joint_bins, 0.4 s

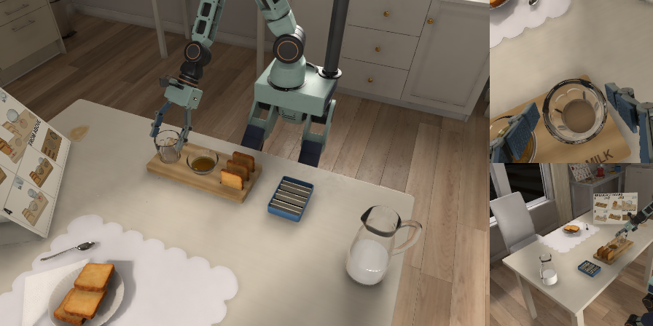R joints 78 24 51 130 56 -5 99, 505 -230 861, 62 -14 -77, -21 -98 0, 98. Torso joints 238. Base. Camera 1265 389 1646, -66 -30 -68, -41 91 -1

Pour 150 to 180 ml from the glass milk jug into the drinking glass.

95 88 126 143 155 126 153 180 128 128 128 128
